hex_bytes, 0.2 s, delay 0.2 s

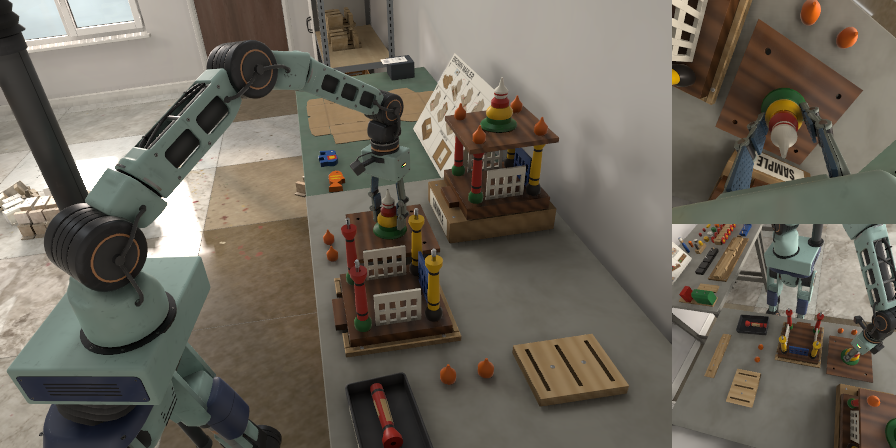R 60 692 1048, 1 100 0, -78 1 63, 56. Base. Camera 765, -6 55 83, 99 10 0

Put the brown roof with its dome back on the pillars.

8037FA5C7800800800AA8800800800
